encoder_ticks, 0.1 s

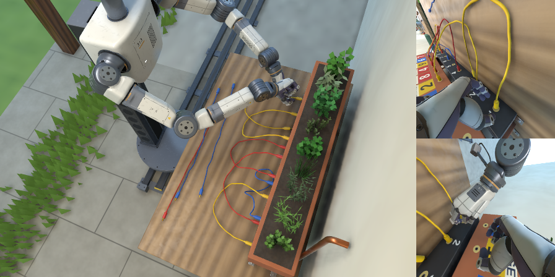R joints 54 4 -54 63 43 -41 -59, 726 72 166, 71 -4 -70, 6 100 0, 16, tips 17 25 106, 17 68 108, 6 43 74, -10 40 66, -21 39 60. L joints 50 31 -67 69 61 -29 -95, 719 154 63, 85 12 -51, 11 91 40, 36, tips 15 -21 125, 23 -71 125, 7 -72 125, -10 -40 66, -21 -39 59. Torso joints 780. Base. Camera 746 -736 1422, -23 37 -90, 94 32 -10
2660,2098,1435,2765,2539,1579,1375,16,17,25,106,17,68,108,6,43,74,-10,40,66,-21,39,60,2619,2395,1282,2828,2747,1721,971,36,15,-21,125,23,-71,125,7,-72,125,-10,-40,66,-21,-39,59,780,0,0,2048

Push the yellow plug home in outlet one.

2660,2098,1435,2765,2539,1579,1376,16,17,25,106,17,68,108,6,44,74,-10,40,66,-21,39,61,2602,2403,1279,2851,2656,1748,989,29,15,-24,125,23,-67,125,7,-68,125,-10,-40,66,-22,-39,60,780,0,0,2048
